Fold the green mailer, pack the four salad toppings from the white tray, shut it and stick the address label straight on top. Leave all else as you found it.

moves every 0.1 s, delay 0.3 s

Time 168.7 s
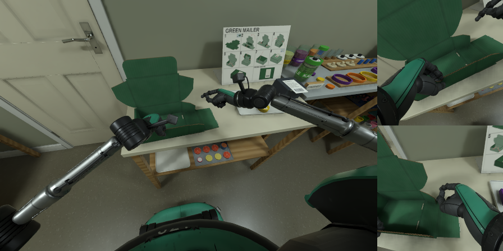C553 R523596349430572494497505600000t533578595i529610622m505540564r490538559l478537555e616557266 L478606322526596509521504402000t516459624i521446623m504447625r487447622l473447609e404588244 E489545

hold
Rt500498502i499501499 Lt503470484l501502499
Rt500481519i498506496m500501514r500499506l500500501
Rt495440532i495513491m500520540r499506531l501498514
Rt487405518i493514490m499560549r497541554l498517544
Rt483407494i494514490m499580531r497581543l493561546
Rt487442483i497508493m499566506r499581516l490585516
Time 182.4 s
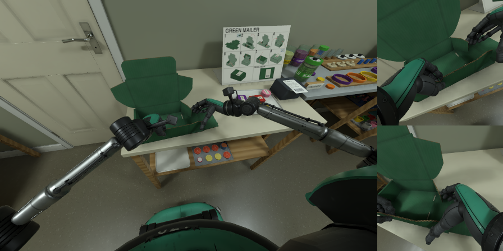C553 R513605344428567482480506598096t515476618i520600625m504594626r487594621l473593608e612563269 L478606322527596510520504402000t515459623i521446623m502448625r488448621l473449609e404588243 E489545

Rt500510503 Lt501473487l500501500
Rt500512502
hold
Rt500507501
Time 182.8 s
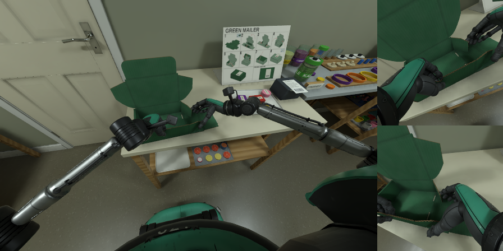C553 R513605344428567482480506598095t515487622i520600625m504594626r487594621l473593608e612563269 L478606322527596510520504402000t515459623i521446623m502448625r488448621l473449609e404588243 E489545

Rt500507502i500496501m500498500r500498500l499500500
hold
Rt500505501i500495501m500497500r500497500l500499501
hold
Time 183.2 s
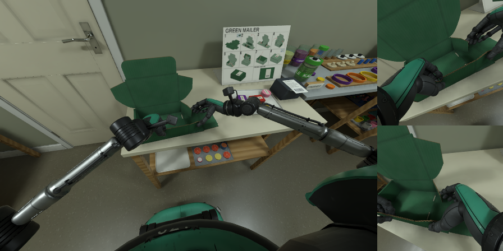C553 R513605344428567482480506598083t515499625i520600625m504594626r487594621l473593608e612563269 L478606322527596510520504402000t515459623i521446623m502448625r488448621l472449609e404588244 E489545

hold
hold
Lt500473487m503510495r500504498
hold
